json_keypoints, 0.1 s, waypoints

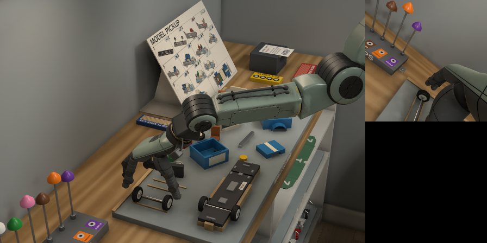R 574 466 74, 0 0 -100, 98 18 0, 115, tips 20 -13 148, 31 125 149, 8 126 150, -14 49 79. Camera -189 1365 937, 51 -70 -50, -81 -59 -2
{"arm": {"points": [573.8, 465.9, 193.7, 507.0, 454.1, 73.9, 640.1, 478.0, 73.6], "thumb": [19.9, -12.7, 147.6], "index": [30.9, 125.2, 149.2], "middle": [8.3, 125.6, 149.9], "ring": [-13.6, 48.5, 79.4]}}

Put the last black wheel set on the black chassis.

{"arm": {"points": [572.4, 466.3, 181.1, 506.5, 455.1, 60.7, 639.5, 479.1, 61.5], "thumb": [19.9, -11.1, 148.2], "index": [30.9, 124.5, 149.1], "middle": [8.3, 125.1, 149.8], "ring": [-13.6, 48.5, 79.5]}}
